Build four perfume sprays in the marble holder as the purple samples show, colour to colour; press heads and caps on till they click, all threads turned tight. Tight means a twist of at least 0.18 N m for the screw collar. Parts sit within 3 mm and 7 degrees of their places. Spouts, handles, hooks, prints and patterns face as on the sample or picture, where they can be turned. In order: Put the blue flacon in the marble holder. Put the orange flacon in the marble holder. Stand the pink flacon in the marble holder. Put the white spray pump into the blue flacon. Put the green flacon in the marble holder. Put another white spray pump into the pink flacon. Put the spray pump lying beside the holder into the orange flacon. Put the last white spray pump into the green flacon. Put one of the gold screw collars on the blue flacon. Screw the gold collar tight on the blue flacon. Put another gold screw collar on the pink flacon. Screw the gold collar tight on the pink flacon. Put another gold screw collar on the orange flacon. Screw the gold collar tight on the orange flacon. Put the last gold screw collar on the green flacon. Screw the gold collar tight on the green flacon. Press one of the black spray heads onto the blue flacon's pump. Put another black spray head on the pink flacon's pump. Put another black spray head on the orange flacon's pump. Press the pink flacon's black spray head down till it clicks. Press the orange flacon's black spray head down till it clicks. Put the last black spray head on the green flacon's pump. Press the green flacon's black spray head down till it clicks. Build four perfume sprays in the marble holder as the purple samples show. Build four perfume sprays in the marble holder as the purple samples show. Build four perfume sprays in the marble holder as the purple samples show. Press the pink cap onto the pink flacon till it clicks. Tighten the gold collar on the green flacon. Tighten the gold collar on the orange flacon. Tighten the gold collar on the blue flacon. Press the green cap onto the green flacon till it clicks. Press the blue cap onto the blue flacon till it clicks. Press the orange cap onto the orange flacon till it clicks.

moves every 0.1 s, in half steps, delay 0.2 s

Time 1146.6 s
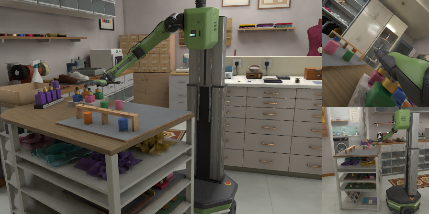C514 R400579660482577439480437425030t555604574i527643597m504654602r482644598e460518742

R500510500500504497500
R499510502
R500510500498502499500
hold
hold
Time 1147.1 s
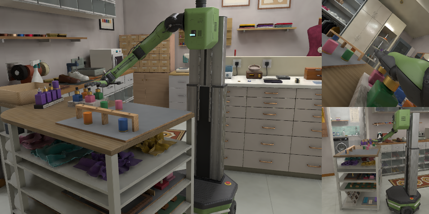C514 R400580660481577440478437426030t555604574i527643597m504654602r482644598e460519742

hold
hold
R500510503498502499500
R500512503
R499516504497502498500
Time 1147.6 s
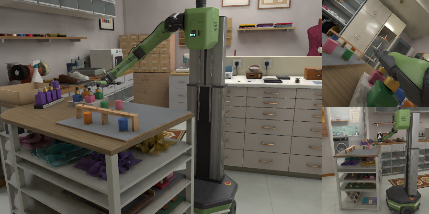C514 R400581660481577440477437426030t555604574i527643597m504654602r482644598e460519742

R499516504497504498500
hold
hold
hold
R500516503
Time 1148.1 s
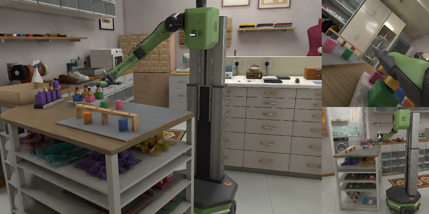C514 R400581660480578440476437426030t555604574i527643597m504654602r482644598e461520742

R499518504
R499520504495504497500
hold
hold
hold
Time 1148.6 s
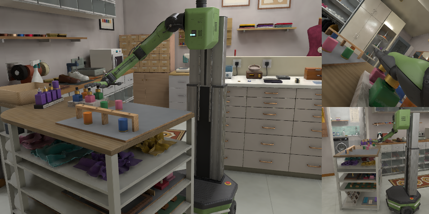C514 R400582660480578440475437426030t555604574i527643597m504654602r482644598e461520741

R499514502
hold
hold
hold
R499510502497500500500
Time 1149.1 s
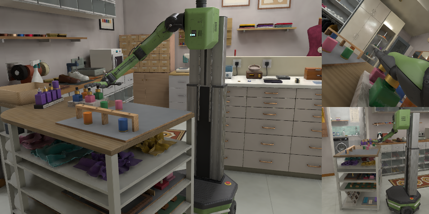C514 R399582660480578440475437426030t555604574i527643597m504654602r482644598e461521741

R500504500497498500500
R501500498497496500500
R501496498497496500500
R503492500497496500500
R503488500499494502500
